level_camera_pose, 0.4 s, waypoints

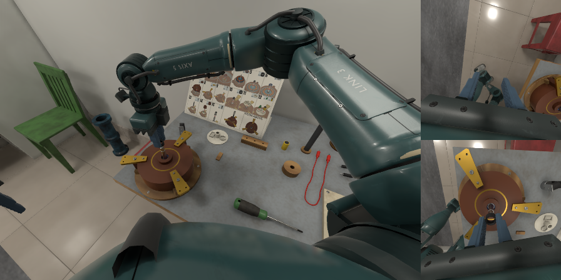R -157 349 340, 0 100 0, 20 0 98, 21. L -408 327 101, 0 100 0, 44 0 90, 46. Base. Head -18 46. Camera 509, 0 72 70, 100 0 0
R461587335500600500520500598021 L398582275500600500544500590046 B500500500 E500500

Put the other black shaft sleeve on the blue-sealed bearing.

R461591335500600500520500598000
